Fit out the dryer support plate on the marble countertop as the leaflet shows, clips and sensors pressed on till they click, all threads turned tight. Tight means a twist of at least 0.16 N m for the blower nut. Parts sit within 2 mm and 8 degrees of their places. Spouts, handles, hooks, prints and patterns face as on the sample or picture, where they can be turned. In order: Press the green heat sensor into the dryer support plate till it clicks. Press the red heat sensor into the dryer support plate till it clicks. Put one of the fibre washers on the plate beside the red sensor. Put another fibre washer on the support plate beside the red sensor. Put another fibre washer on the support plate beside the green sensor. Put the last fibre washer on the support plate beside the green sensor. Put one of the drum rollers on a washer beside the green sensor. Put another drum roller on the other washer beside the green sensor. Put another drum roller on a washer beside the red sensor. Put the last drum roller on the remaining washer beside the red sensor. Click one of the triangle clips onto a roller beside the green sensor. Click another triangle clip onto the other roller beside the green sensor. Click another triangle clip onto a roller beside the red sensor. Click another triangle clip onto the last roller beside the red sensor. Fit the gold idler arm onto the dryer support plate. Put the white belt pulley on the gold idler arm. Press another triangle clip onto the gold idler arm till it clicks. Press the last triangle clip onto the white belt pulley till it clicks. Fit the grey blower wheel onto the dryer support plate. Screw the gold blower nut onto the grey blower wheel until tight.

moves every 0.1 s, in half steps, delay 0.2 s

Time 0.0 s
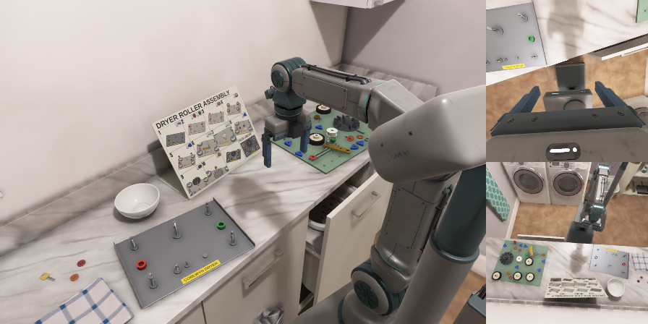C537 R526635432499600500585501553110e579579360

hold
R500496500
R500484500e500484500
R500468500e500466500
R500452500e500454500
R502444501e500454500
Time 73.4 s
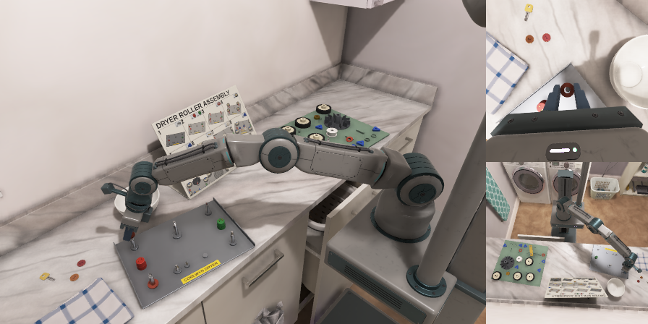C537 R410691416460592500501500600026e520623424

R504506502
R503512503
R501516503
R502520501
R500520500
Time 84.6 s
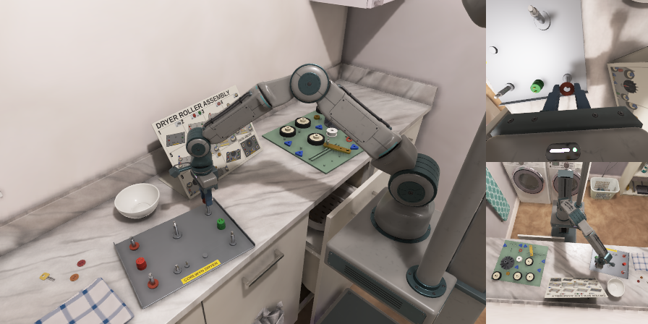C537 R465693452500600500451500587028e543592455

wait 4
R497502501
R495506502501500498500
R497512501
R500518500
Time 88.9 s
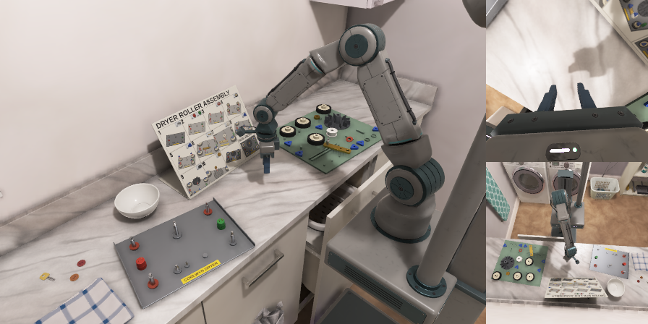C537 R516688491500600500497500600041e577570464

R595500570500526500500
R594500569500526500500
R595500572500526500500
R595500572501526498500
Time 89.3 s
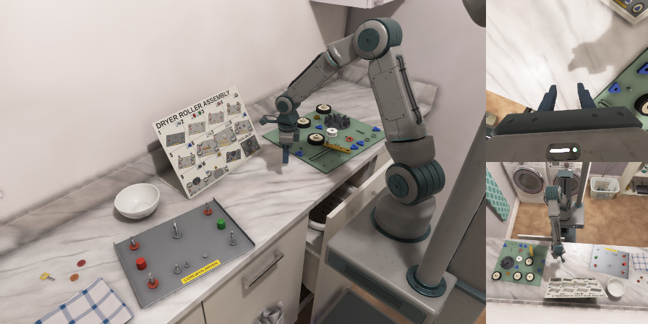C537 R535688505500600500517500599041e587568468

R595500570501526498500
R594500569500526500500
R595498572500526500500
R595500572500526500500
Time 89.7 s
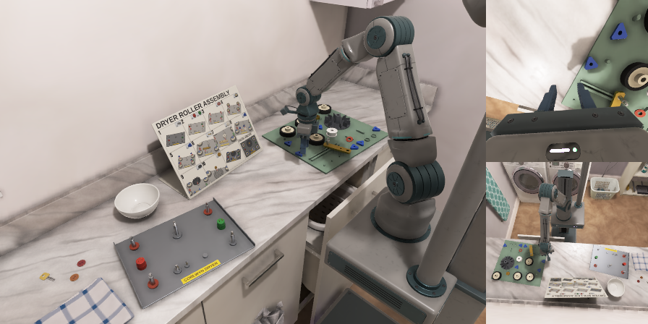C537 R557688522500600500537500593041e595568471

R594500569500526500500
R594500569500526500500
R595500572500526500500
R595500572501526498500
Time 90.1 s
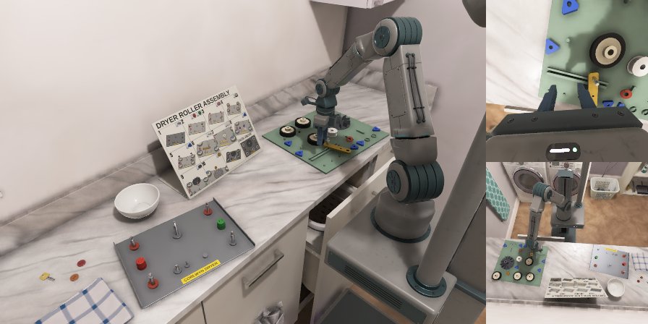C537 R576688536500600500553500585041e603570476

R595500570501526498500
R592502569500528500500
R590514568500526500500
R580530561500524500500
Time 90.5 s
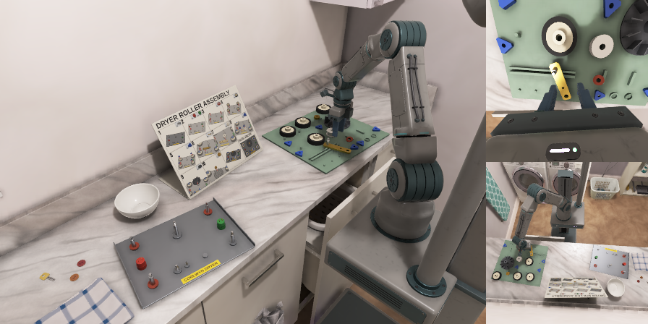C537 R596688551500600499568500573041e610575483

R552546539
R523550517503506499500
R505540504
R498522499
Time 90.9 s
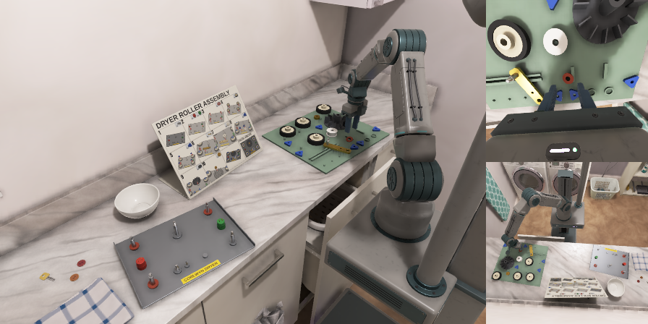C537 R611692562500600499578501562041e616583492

R498510499
hold
R500500500
hold
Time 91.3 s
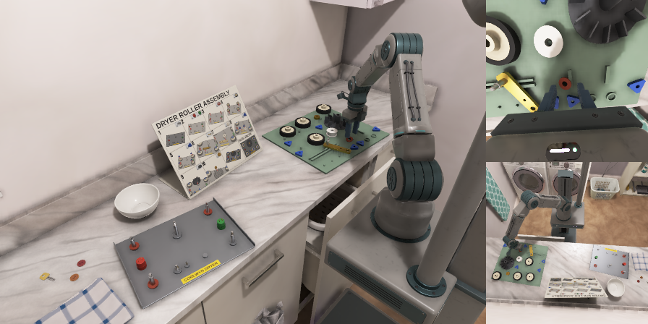C537 R612700563500600500579500561041e616585494

hold
R500500500500512500500
R498500499500524500500
R498500499500532500500
R498500499500536500500
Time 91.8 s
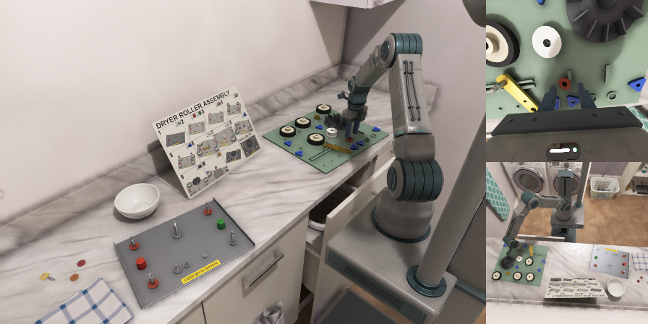C537 R612700563500600500582500557041e615585494

R498500499500538500500e496500500
R498500499500540500500
R499500497500540500500
R499500497500538500500
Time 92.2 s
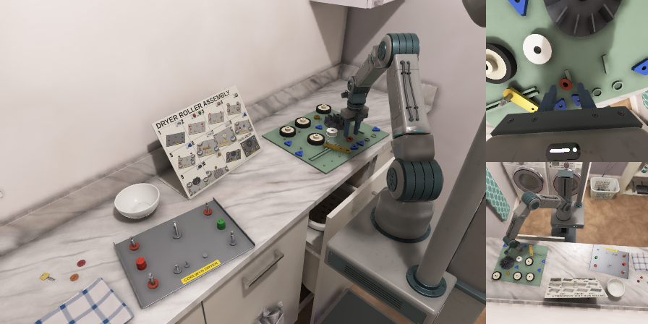C537 R611700563500600500594500535041e613585494

R498500499500538500500
R500500500500538500500
R498500499500538500500
R498500499500538500500
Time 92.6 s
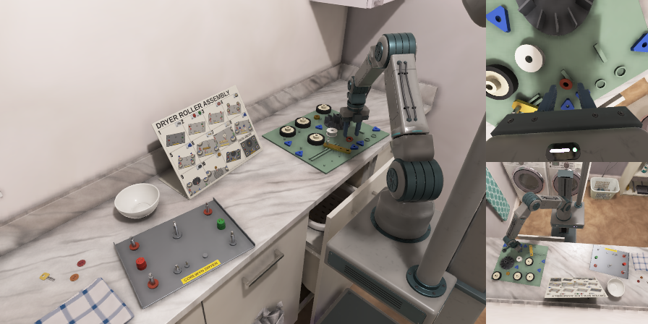C537 R611700563500600500600500507041e611585494

R498502499500538500500
R500502500500538500500
R500500500500538500500
R500500500502538501500
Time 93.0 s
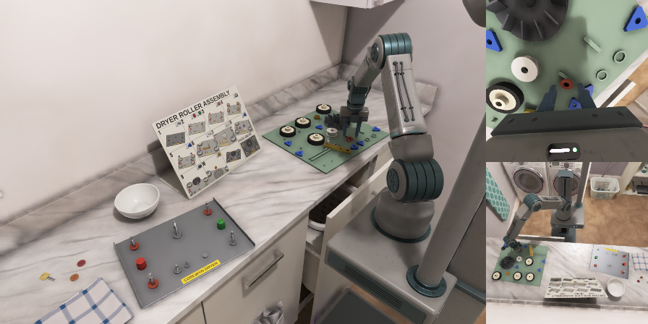C537 R611700563500600499598500481041e608585494

R498500499503538499500
R499502497501538498500
R498502499500536500500
R498508499500532500500
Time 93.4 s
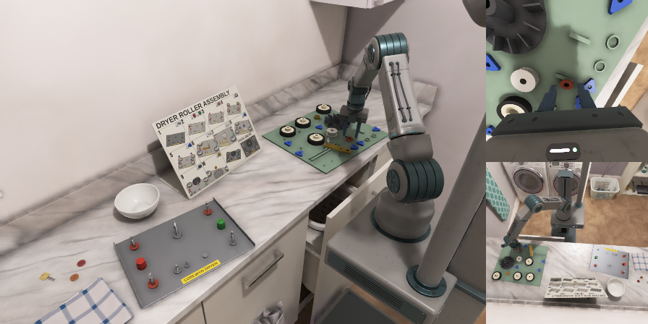C537 R611700562500600500589500455041e605585494

R498518499500520500500
R497526497
R500526500
R502518501
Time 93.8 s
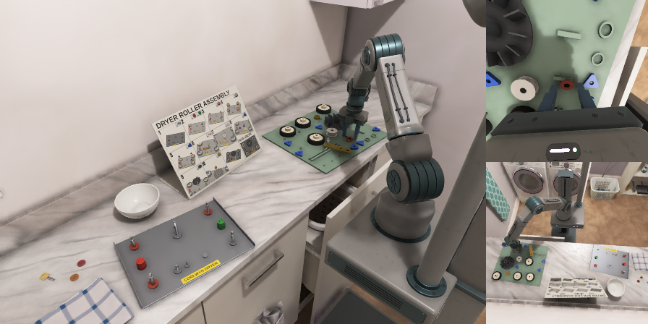C537 R611703562500600500579500439041e603587495

hold
hold
hold
R500500500500500500460
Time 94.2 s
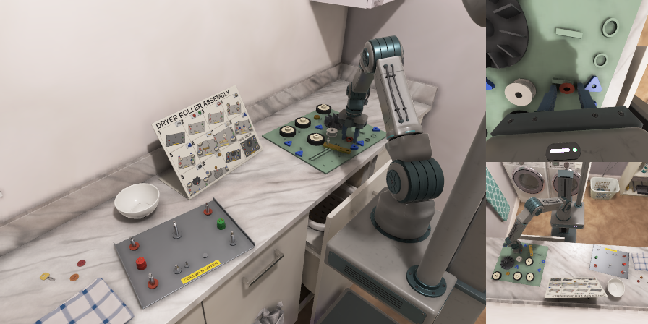C537 R611706562500600500579500439041e603588496

hold
hold
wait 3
R500478500
R497454497
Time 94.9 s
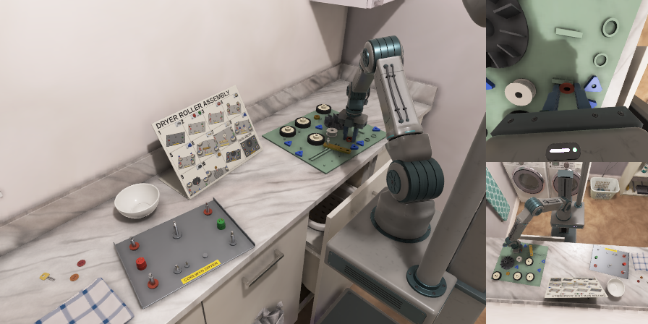C537 R611706562500600500579500439029e603588496

R487430485499498502500
R472424465497494501500
R452444443495492502500
R433476421494490504500
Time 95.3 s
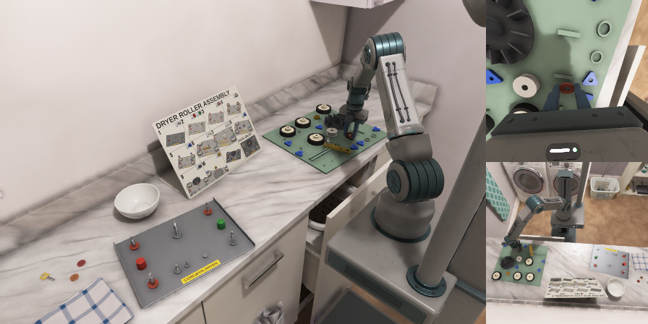C537 R610700562500600500579500439029e603584492

R424496412494488504500
R423500410494488504500
R423500410492488503500
R425500410492488503500
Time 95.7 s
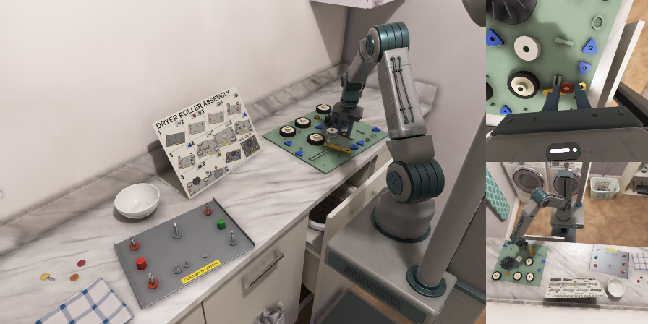C537 R600691549498600497583500444029e599575482

R424500412494488504500
R424500412493488506500
R425500410493488506500
R424500412492486503500
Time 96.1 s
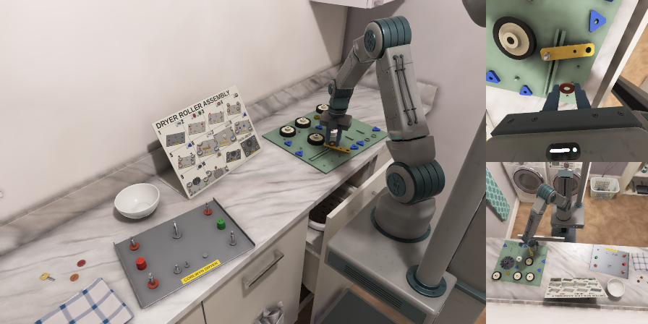C537 R582691529496600492588499453029e594569472

R425500410492486503500
R425500410494488504500
R426500411494488504500
R424498412494488504500
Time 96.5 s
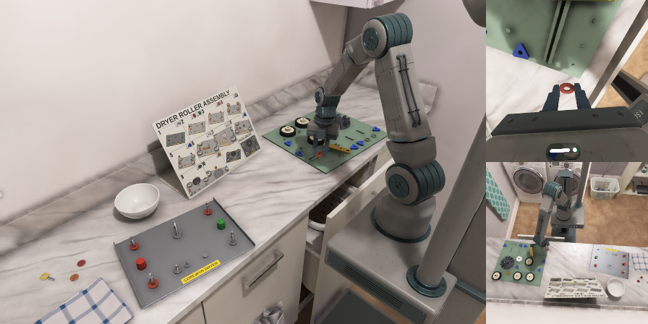C537 R566691511495599487592500461029e590565464

R424498412493488506500
R424500412493488506500
R426500411494488504500
R424500412494488504500
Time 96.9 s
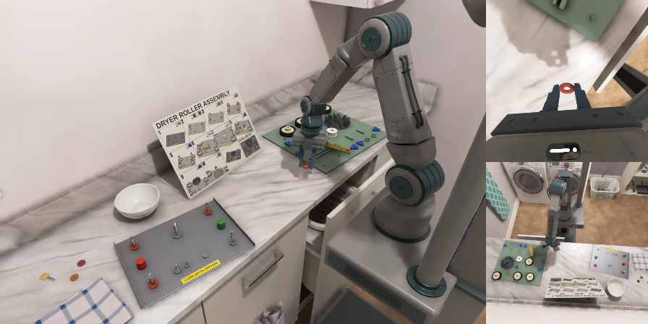C537 R551691492493598482595501469029e586563458

R424500412494488504500
R424500412493488506500
R424498412493488506500
R424498412494488504500
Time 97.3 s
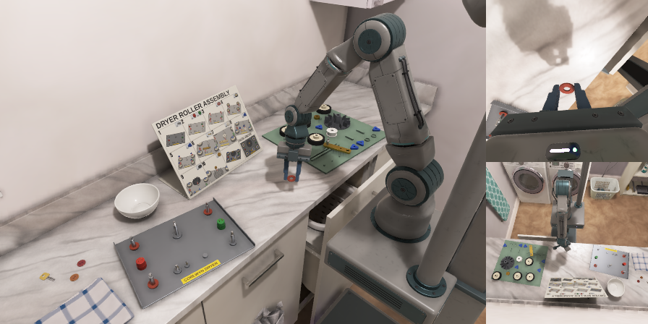C537 R535691474493597478597502477029e581563453

R425500413492488503500
R424500412492488503500
R425500413493488506500
R424500412493488506500
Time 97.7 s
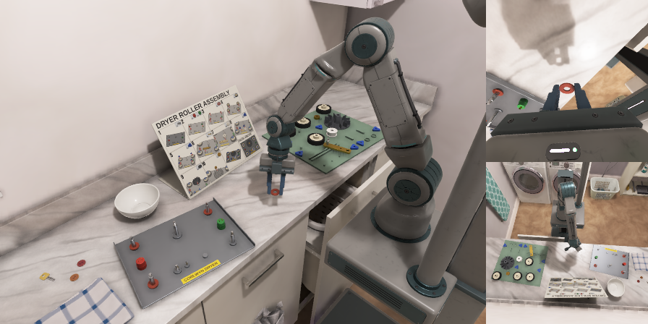C537 R520690456493596472599503485029e574565449

R424500412494488504500
R424500412494488504500e455522488
R424498412494488504500
R428500416493488506500
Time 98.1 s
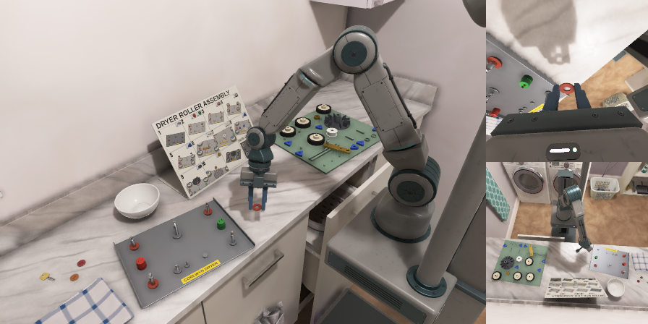C537 R504690438493594467600506494029e566568446

R442506434496490505500
R462512454497494503500
R481512478
R493512492
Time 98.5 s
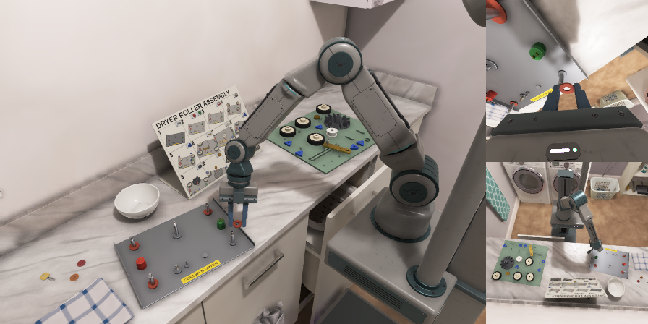C537 R490691421493593463600508502029e556574443

R498508499
hold
hold
R502500501
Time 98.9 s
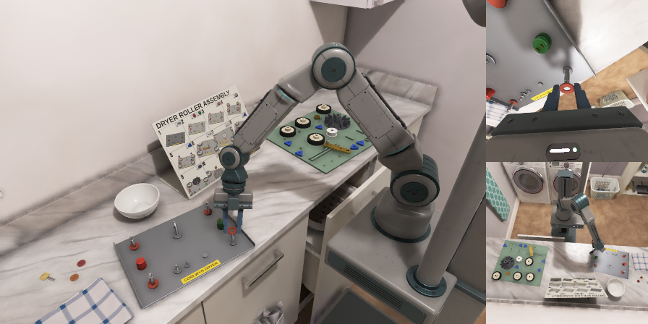C537 R487693418493592462600509503029e553576443

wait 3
R499502502503500499500
R501506503
R501512503503498499500
R501516503
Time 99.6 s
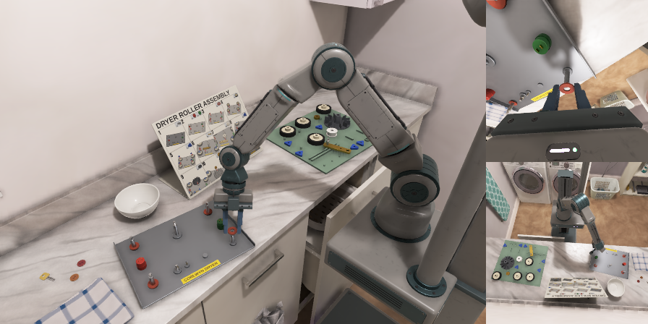C537 R487694418493593463600508503029e553576443

R500518500
R500518500
R500512500
hold
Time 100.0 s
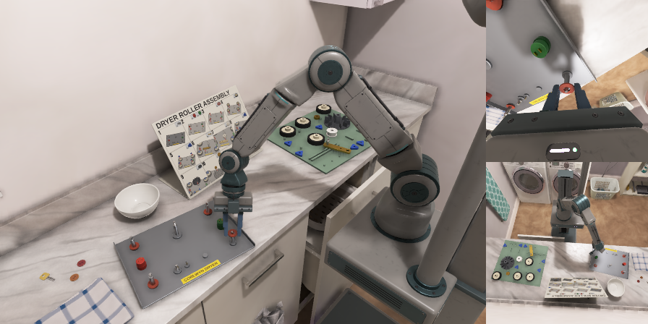C537 R487697418494593464600508504029e552577443

R502502501
hold
hold
hold
R502512501
